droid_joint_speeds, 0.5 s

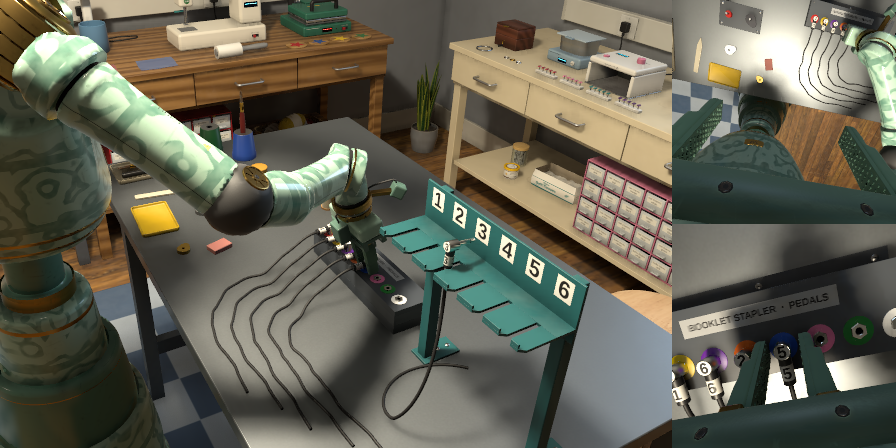R joints 47 34 -63 74 67 -79 -120, 546 -274 67, 26 0 -97, 0 -100 0, 28. L joints 134 4 -98 76 -88 115 -147, 409 -57 574, 1 0 -100, 0 -100 0, 110. Torso joints 455. Camera -13 -1125 760, 43 74 -52, 87 -49 2

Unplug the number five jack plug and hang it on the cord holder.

[0.00, 0.00, 0.00, -0.01, 0.00, 0.01, -0.01, 1.00, 0.00, 0.00, 0.00, 0.00, 0.00, 0.00, 0.00, 0.00, 0.000]
